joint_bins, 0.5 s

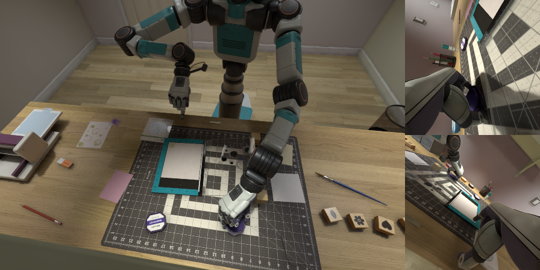R joints 73 54 -76 139 27 -80 73, 483 -99 833, 22 5 -97, 95 20 23, 50, tips 15 0 122, 15 95 121, 7 36 86, -9 31 78, -18 32 70. L joints 71 18 -37 46 47 -51 -55, 820 207 776, 42 32 -85, -59 80 1, 27, tips 15 -14 122, 15 -80 123, 7 -32 69, -8 -29 64, -17 -31 57. Torso joints 265. Camera 970 179 1403, -55 -23 -80, -35 94 -3

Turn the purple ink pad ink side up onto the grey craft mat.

128 128 128 128 128 128 128 137 128 128 128 128 128 128 128 128 128 128 128 128 128 128 128 128 127 128 128 128 128 128 84 128 137 129 128 119 128 128 128 128 127 128 129 127 128 128 128
